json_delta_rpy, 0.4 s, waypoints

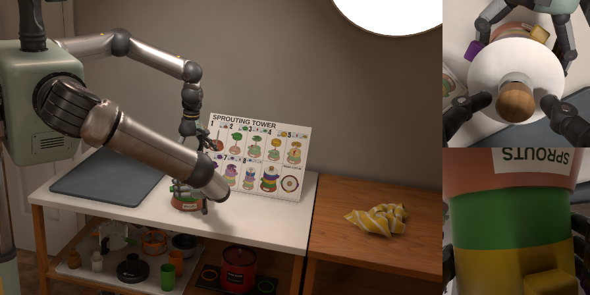R 591 111 86, 6 94 -34, -100 7 0, 104, tips 0 -63 146, 23 57 147, 0 58 147, -23 58 147. L 593 123 200, 0 1 -100, -100 -9 0, 46, tips 0 32 145, 23 -102 129, 0 -31 146, -23 -96 135. Base. Camera -217 -1292 937, 51 76 -39, 84 -53 6

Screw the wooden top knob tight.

{"right": {"position": {"x": 0.1, "y": 0.1, "z": -0.1}, "rotation": {"roll": 0.1, "pitch": 0.0, "yaw": 0.0}, "grip": 0.70, "thumb": {"thumb_x": 0.0, "thumb_y": 15.7, "thumb_z": 2.6}, "index": {"index_x": 0.0, "index_y": -6.0, "index_z": 0.2}, "middle": {"middle_x": 0.0, "middle_y": -9.8, "middle_z": 1.1}, "ring": {"ring_x": 0.0, "ring_y": -9.8, "ring_z": 1.1}}, "left": {"position": {"x": 0.4, "y": 0.1, "z": 0.1}, "rotation": {"roll": 0.0, "pitch": 0.1, "yaw": -2.1}, "grip": 0.25, "thumb": {"thumb_x": 0.0, "thumb_y": -8.6, "thumb_z": 0.0}, "index": {"index_x": 0.0, "index_y": -0.1, "index_z": -0.1}, "middle": {"middle_x": 0.0, "middle_y": 7.6, "middle_z": 0.0}, "ring": {"ring_x": 0.0, "ring_y": -7.0, "ring_z": -6.0}}, "base": {"forward": 0.2, "left": -0.1, "turn_left": 0.0}}
